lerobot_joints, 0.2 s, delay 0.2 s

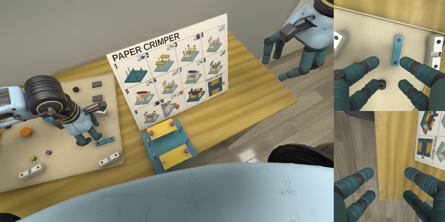R joints 101 91 -76 130 106 -109 28, 323 -342 305, 0 0 -100, 97 24 0, 40, tips 19 -28 131, 19 28 131, -19 28 131, -19 -28 132. L joints 87 61 -107 131 -104 75 -96, 346 187 91, 0 -3 -100, -98 -22 1, 26, tips 18 21 131, 19 -21 131, -19 -21 131, -19 21 131. Torso joints 762. Base. Head -13 63. Camera 114 -14 602, 44 -10 -89, -22 -98 0
{"right_j1.pos": 100.6, "right_j2.pos": 91.4, "right_j3.pos": -75.8, "right_j4.pos": 130.4, "right_j5.pos": 106.3, "right_j6.pos": -108.8, "right_j7.pos": 27.7, "right_grip.pos": 36, "right_thumb_x.pos": 18.6, "right_thumb_y.pos": -28.2, "right_thumb_z.pos": 131.1, "right_index_x.pos": 18.6, "right_index_y.pos": 27.8, "right_index_z.pos": 131.1, "right_middle_x.pos": -18.6, "right_middle_y.pos": 27.8, "right_middle_z.pos": 131.4, "right_ring_x.pos": -18.6, "right_ring_y.pos": -28.4, "right_ring_z.pos": 131.6, "left_j1.pos": 86.5, "left_j2.pos": 61.2, "left_j3.pos": -107.1, "left_j4.pos": 130.6, "left_j5.pos": -104.3, "left_j6.pos": 74.5, "left_j7.pos": -95.8, "left_grip.pos": 23, "left_thumb_x.pos": 18.2, "left_thumb_y.pos": 21.1, "left_thumb_z.pos": 131.2, "left_index_x.pos": 18.6, "left_index_y.pos": -21.1, "left_index_z.pos": 130.8, "left_middle_x.pos": -18.6, "left_middle_y.pos": -21.1, "left_middle_z.pos": 131.4, "left_ring_x.pos": -18.6, "left_ring_y.pos": 20.9, "left_ring_z.pos": 131.2, "t1.pos": 762.4, "forward.pos": 0.0, "left.pos": 0.0, "turn_left.pos": 0.0, "pan.pos": -12.6, "tilt.pos": 63.1}

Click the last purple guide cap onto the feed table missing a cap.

{"right_j1.pos": 100.5, "right_j2.pos": 91.3, "right_j3.pos": -75.9, "right_j4.pos": 130.4, "right_j5.pos": 106.2, "right_j6.pos": -108.8, "right_j7.pos": 27.8, "right_grip.pos": 35, "right_thumb_x.pos": 18.6, "right_thumb_y.pos": -28.2, "right_thumb_z.pos": 131.0, "right_index_x.pos": 18.6, "right_index_y.pos": 27.9, "right_index_z.pos": 131.0, "right_middle_x.pos": -18.6, "right_middle_y.pos": 27.9, "right_middle_z.pos": 131.3, "right_ring_x.pos": -18.6, "right_ring_y.pos": -28.5, "right_ring_z.pos": 131.6, "left_j1.pos": 83.1, "left_j2.pos": 84.2, "left_j3.pos": -108.2, "left_j4.pos": 127.8, "left_j5.pos": -106.2, "left_j6.pos": 67.2, "left_j7.pos": -98.5, "left_grip.pos": 23, "left_thumb_x.pos": 18.2, "left_thumb_y.pos": 21.2, "left_thumb_z.pos": 131.1, "left_index_x.pos": 18.6, "left_index_y.pos": -21.2, "left_index_z.pos": 130.7, "left_middle_x.pos": -18.6, "left_middle_y.pos": -21.2, "left_middle_z.pos": 131.4, "left_ring_x.pos": -18.6, "left_ring_y.pos": 21.4, "left_ring_z.pos": 131.2, "t1.pos": 762.4, "forward.pos": 0.1, "left.pos": -0.1, "turn_left.pos": 0.0, "pan.pos": -12.6, "tilt.pos": 63.1}
